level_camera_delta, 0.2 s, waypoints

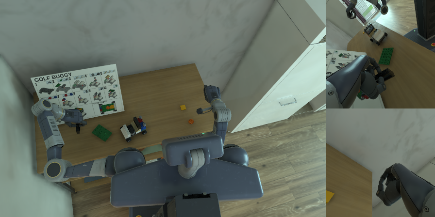R 336 1117 706, -3 87 50, -14 -50 86, 0, tips 17 40 106, 20 51 107, 7 44 67, -10 42 60, -22 40 55. L -357 1200 513, 0 100 0, -98 0 -17, 3, tips 18 -34 106, 19 -59 108, 6 -44 64, -10 -41 57, -22 -41 52. Base. Camera 1268, 8 88 47, 100 -9 0

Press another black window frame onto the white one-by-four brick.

R500500500t501501499i500498499m500500500r500500500l501500500 L552475497500492500497t500494497i501508496m500499499r500500500l500500500 B500500500
